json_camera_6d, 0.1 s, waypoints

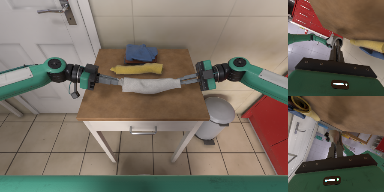R 145 -59 563, -97 19 17, 19 98 -4, 5. L -115 -59 562, 95 16 26, -11 -61 78, 3. Base. Head 0 52. Camera 1299, 0 -61 -79
{"right": {"position": [0.145, -0.059, 0.563], "rotation": [0.170, 0.007, 0.985, 0.190, 0.981, -0.039], "gripper": 0.005}, "left": {"position": [-0.115, -0.059, 0.562], "rotation": [-0.290, 0.771, 0.567, -0.110, -0.615, 0.781], "gripper": 0.003}, "base": [0.000, 0.000, 0.000], "head": [0.001, 0.908]}

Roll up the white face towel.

{"right": {"position": [0.145, -0.058, 0.568], "rotation": [0.236, 0.195, 0.952, 0.157, 0.959, -0.236], "gripper": 0.000}, "left": {"position": [-0.115, -0.059, 0.565], "rotation": [-0.278, 0.897, 0.343, -0.216, -0.406, 0.888], "gripper": 0.000}, "base": [-0.001, 0.000, 0.000], "head": [0.001, 0.894]}
